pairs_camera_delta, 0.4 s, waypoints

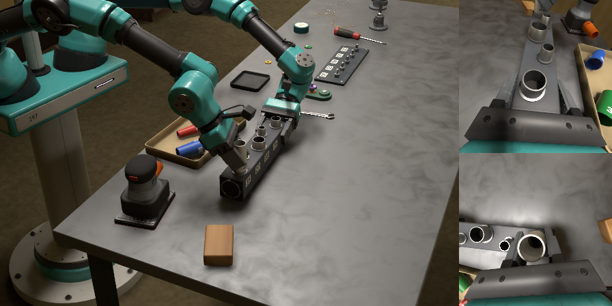R 22 12 1408, 57 74 34, -20 53 -82, 33. L 112 -50 1614, -39 77 -51, -91 -21 37, 60. Camera 872, -2 -84 -54

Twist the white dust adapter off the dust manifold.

R: position x=+0 y=-5 z=-3 rotation rx=-0.3 ry=+15.2 rz=+9.1 grip=-33 | L: position x=+0 y=+6 z=+5 rotation rx=+1.1 ry=+0.0 rz=-0.4 grip=-10
